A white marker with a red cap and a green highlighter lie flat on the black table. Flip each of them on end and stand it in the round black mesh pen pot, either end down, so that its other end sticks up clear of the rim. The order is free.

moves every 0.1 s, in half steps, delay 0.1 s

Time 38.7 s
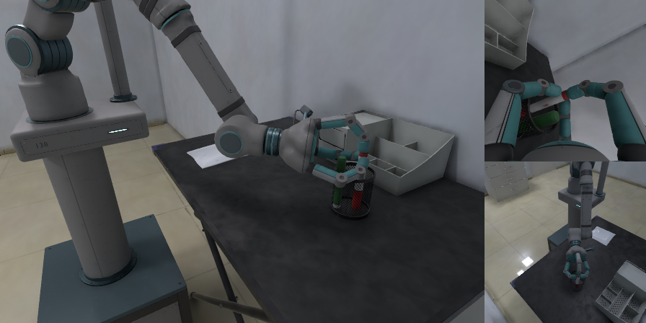C526 R562561382595508471479449417014t500482660i512507657m484509661e439471437

Rt500499500i501501500m499501500
Rt500497499i503502500m497502500
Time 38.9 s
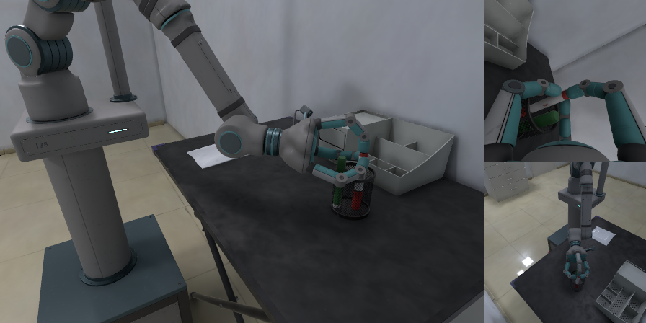C526 R562561382595508471479449417014t500481661i512506657m484509661e439471437

Rt500495499i505503500m496502500
Rt500491500i508505502m493504499
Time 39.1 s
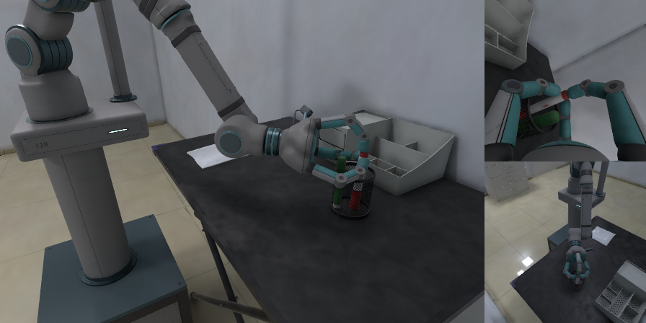C526 R562561382595508471479449417017t500480661i513507657m482510661e439471437

Rt500495501i508505503m495503500
hold
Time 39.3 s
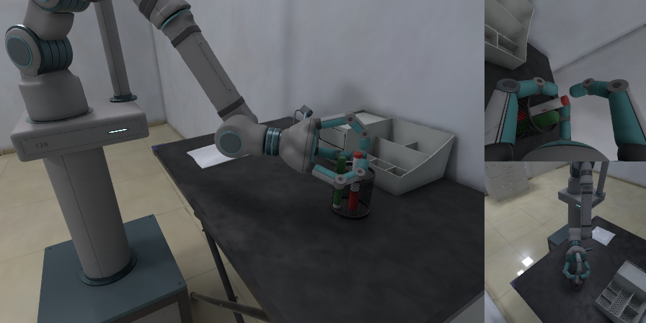C526 R562561382595508471479449417029t500473661i519510658m478512660e439471437

R500498500t500497500i506504502m496503500
R496484501i505503501
